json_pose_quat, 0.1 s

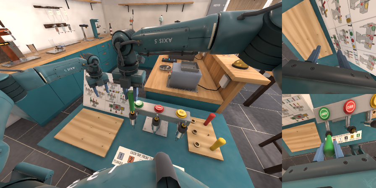R 397 114 324, 0 -1 -100, -10 -100 1, 29. L 523 349 210, -1 0 -100, 75 -67 0, 54. Base. Head 11 40. Camera 113 16 592, 75 15 -64, 19 -98 0
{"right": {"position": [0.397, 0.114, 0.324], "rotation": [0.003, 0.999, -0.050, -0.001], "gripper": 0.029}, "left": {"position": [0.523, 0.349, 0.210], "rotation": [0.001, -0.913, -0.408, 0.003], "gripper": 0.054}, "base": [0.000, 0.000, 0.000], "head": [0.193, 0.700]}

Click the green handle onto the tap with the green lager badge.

{"right": {"position": [0.396, 0.114, 0.324], "gripper": 0.000}}
